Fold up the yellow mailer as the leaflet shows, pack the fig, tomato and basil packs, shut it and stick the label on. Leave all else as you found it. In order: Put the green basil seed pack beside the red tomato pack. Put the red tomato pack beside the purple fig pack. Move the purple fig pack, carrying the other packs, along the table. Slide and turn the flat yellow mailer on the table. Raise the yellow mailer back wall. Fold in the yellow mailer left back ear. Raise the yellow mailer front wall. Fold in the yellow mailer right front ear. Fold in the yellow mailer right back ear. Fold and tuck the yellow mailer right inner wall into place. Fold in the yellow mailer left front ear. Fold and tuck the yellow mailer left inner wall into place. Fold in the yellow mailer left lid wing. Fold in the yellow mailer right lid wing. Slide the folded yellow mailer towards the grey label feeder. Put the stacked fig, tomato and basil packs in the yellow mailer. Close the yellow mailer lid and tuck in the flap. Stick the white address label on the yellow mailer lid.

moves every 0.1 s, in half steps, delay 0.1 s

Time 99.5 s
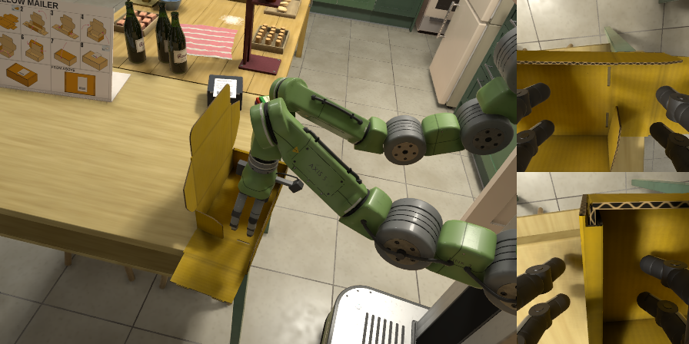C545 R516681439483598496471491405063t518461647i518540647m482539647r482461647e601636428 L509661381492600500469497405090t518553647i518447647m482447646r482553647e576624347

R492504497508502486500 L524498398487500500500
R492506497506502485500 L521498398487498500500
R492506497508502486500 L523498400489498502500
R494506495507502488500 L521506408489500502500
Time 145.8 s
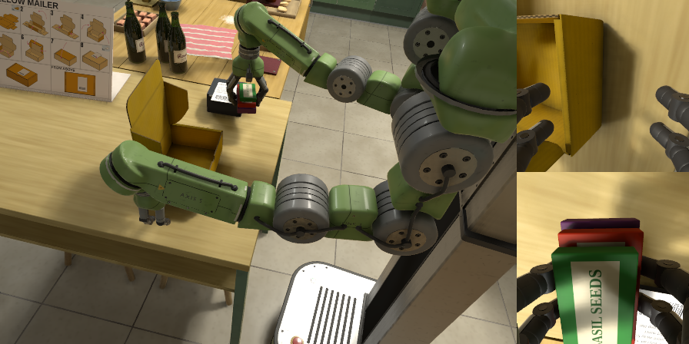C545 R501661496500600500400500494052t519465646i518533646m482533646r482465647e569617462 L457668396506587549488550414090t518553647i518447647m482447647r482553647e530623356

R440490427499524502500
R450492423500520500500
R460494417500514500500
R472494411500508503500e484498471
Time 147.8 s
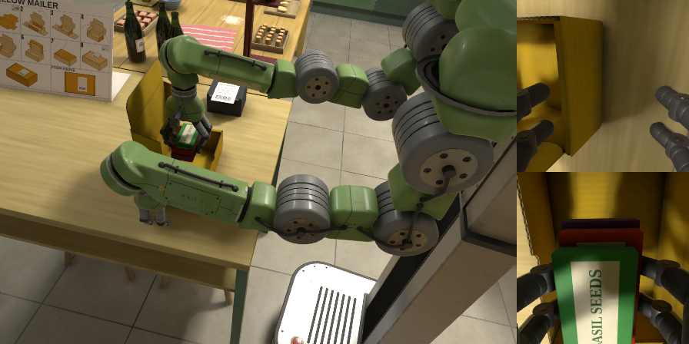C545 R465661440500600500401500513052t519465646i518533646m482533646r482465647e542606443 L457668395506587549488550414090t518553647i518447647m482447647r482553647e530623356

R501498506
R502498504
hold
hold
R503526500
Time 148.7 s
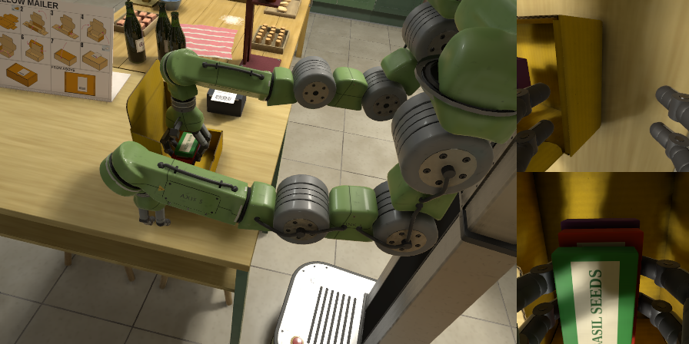C545 R464671441500600500401500513052t519465646i518533646m482533646r482465647e541611443 L457668395506587550488550414090t518553647i518447647m482447647r482553647e530623356

R503544500
R502534501
R503528502t500509499i500487498m500488498r500513498
R503516502t500503500i500496500m500496500r500504500
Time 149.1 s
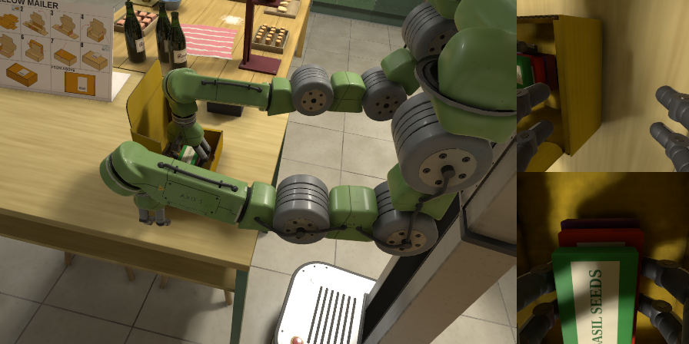C545 R464682441500600500401500513052t519465646i518533646m482533646r482465647e541616443 L457668395506587550488550414090t518553647i518447647m482447647r482553647e530623356

Rt500499500i500501500m500501500r500499500
Rt500499500i500501500m500501500r500499500
Rt500498500i500502500m500502500r500499500
Rt500498500i500502500m500502500r500498500
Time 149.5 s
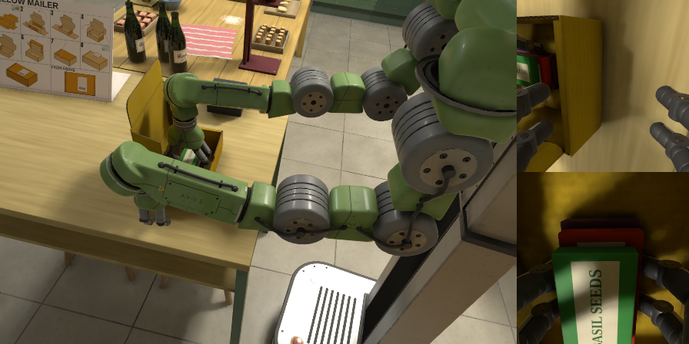C545 R464684441500600500401500513057t519463647i518536647m482535647r482463647e541617443 L457668395506587550488550414090t518553647i518447647m482447647r482553647e530623356

Rt500495500i500506500m500507500r500495500
R503498500t500492500i500510500m500510500r500491500
Rr500493500
hold
hold
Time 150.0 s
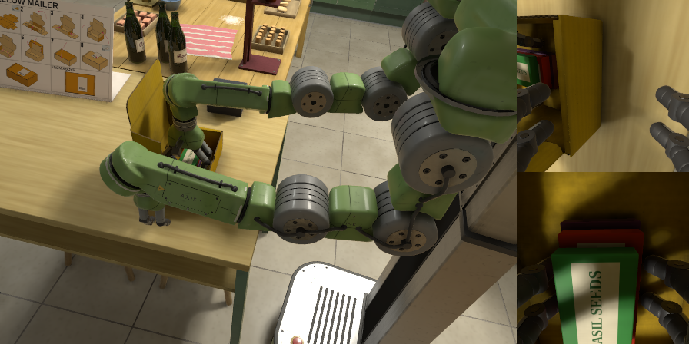C545 R464684441500600500401500513073t519455647i518544647m482544647r482455647e541617443 L457668395506587550488550414090t518553647i518447647m482447647r482553647e530623356

hold
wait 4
R503490500
R504452501e499488502
R504412501
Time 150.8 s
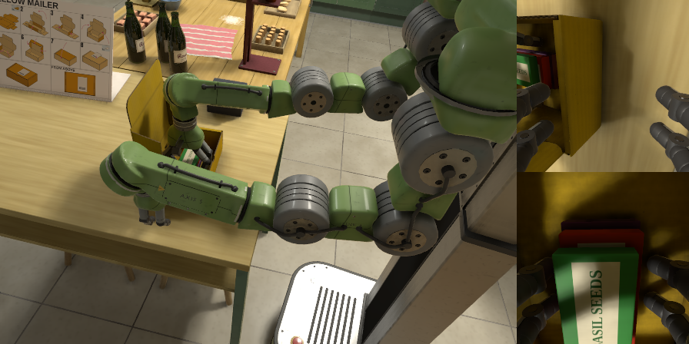C545 R464683441500600500401500513075t519454647i518546647m482546647r482454647e541616443 L457668395506587550488550414090t518553647i518447647m482447647r482553647e530623356

R506392499
R508392499500500503500t500503500i500497500m500497500r500502500
R513398500502500517500t500508500i500491500m500492500r500508500
R517406498504500528500t500512500i500488500m500488500r500512500
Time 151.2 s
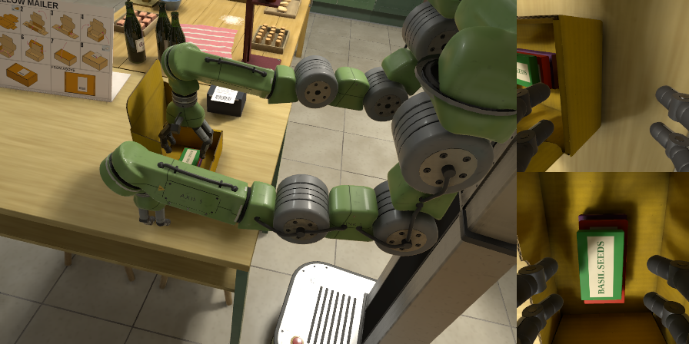C545 R464663441498600500401498513075t519455647i518545647m482545647r482454647e543608443 L457668395506587550488550414090t518553647i518447647m482447647r482553647e530623356

R518412499505500534500t500501500i500498500m500498500r500501500
R515412496505500536500t500505499i500493499m500492499r500507499
R505412496505500536500t500503500i500498500m500498500r500503500
R491410496505500536500t500505500i500496500m500496500r500505500
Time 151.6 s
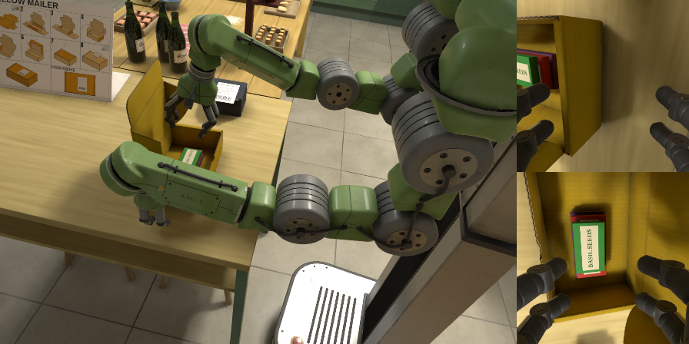C545 R467643440474596504404473512058t519462647i518537646m482537647r482462647e556610442 L457668395506587550488550414090t518553647i518447647m482447647r482553647e530623356

R468414493503500532500t500504500i500494500m500494500r500506500
R448416493504500528500t500501500i500499500m500499500r500502500
R436416492504500525500
R433420492504500525500
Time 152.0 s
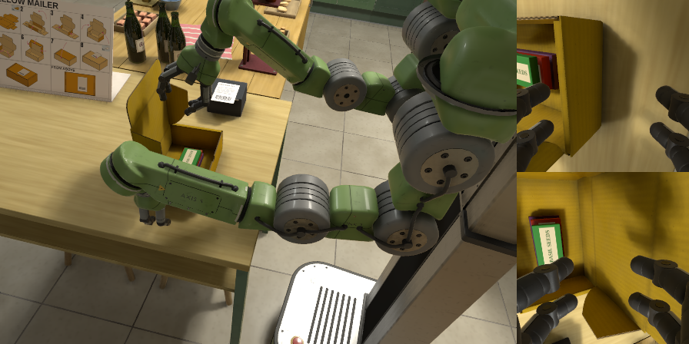C545 R460624439451587507414451511047t519468646i518531646m482531646r482468647e557608441 L457668395506587549488550414090t518553647i518447647m482447647r482553647e530623356

R432420494502500524500r500499500
R429424494503500522500
R417444500502500517500
R414468505502500511500
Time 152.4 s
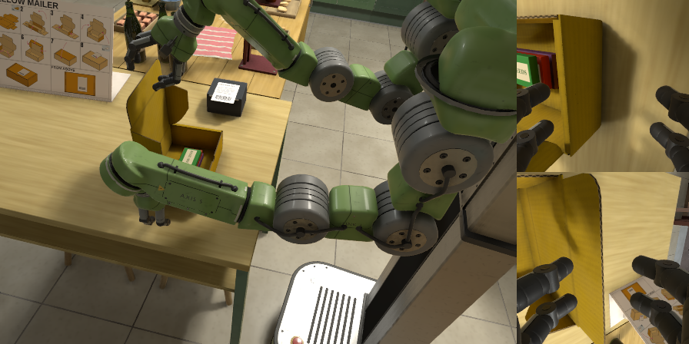C545 R443607438437578509423437510049t519468647i518533646m482533646r482468647e547601439 L457668395506587549488550414090t518553647i518447647m482447647r482553647e530623356

R444486508
R482496504
hold
R506498502
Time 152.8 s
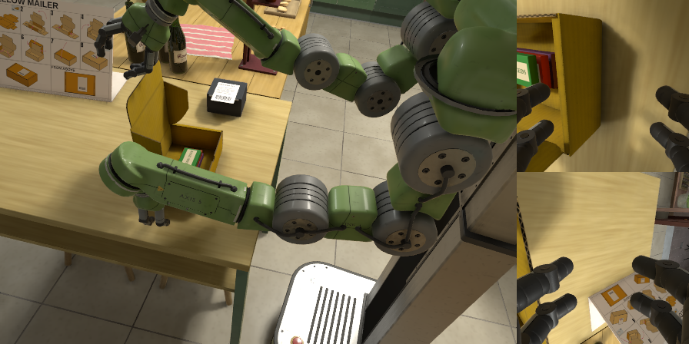C545 R431603438434575509426434510049t519467647i518533646m482533646r482467647e539595439 L457668395506587549488550414090t518553647i518447647m482447647r482553647e530623356

R506502502 L504500501
R509516502499500504500 L503516502
R517528500501498508500 L503530502501498498500
R531522498500498510500 L503528502
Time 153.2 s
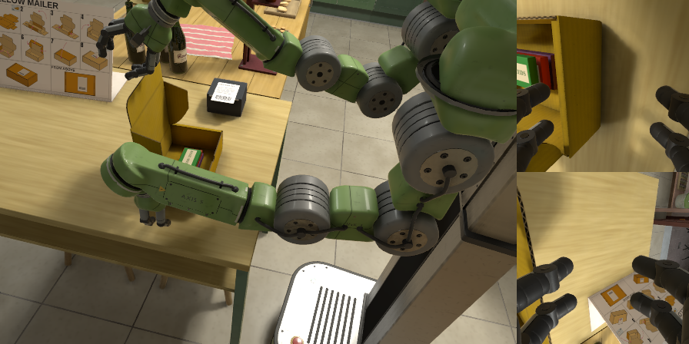C545 R432604438433574509427432510049t519468647i518533646m482533646r482467647e540597439 L457669395506587549488550414090t518553647i518447647m482447647r482553647e530624356

R542508497500500510500 L504522501
R546504495502500511500 L504520501499500502500
R546506495502500511500r500497500 L503520500
R544512495502500511500 L503518500
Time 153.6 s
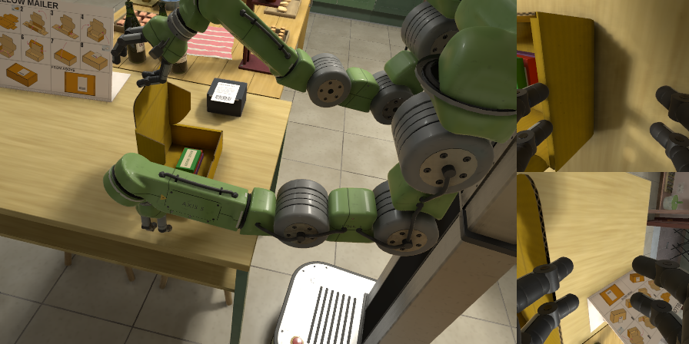C545 R439606437427568509433426508049t519467647i518533646m482533646r482470646e549607439 L457674396506586550489551415092t518553647i518445646m482445646r482553647e530626356

R540518497502500511500r500495501 Li500505501m500504501
R538524496502500514500r500494501 L505514504m500506501
R537530498502500514500t500498500r500492501 Li500507501m500507501
R534540498502500511500t500496501r500490502 Li500508502m500508502
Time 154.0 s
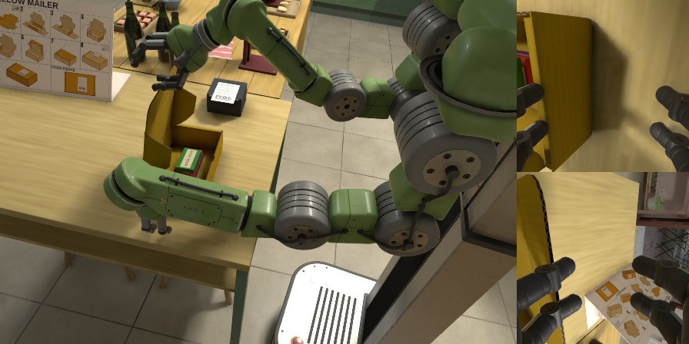C545 R448607436420560510441420507047t519470646i518533646m482533646r482473645e559616439 L457675395506585552489552415094t518553647i518442646m482442646r482553647e530627355

R527548498500500507500t500494501r500487502 Li500509502m500508502
R517558500t499491502r500484503 Li500509502m500509502
R509568502501500496500t499489502r500481503 Li500510501m500509501
R498562503500500487500t499489501r500480503 Li500510501m500509501
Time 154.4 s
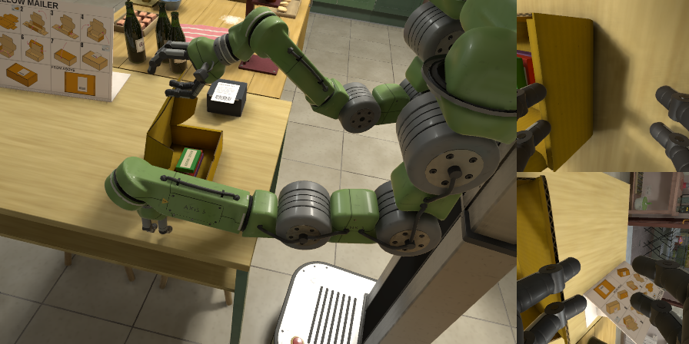C545 R456612435416554510446416507044t519473646i518533646m482533646r482476645e569624439 L458675395505585552489552415093t518553647i518444646m482444646r482553647e530627355

R493542502497500478500t500495500r500485501 Lm500510501
R492532504496500469500t501501500i500499500m500499500r500496501 Li500511502
R490526503495500466500t501510498i500489498m500489498r500514498 Lm500510501
R490520503495500464500t500519496i500476494m500476494r500529493 Li500511502m500511501
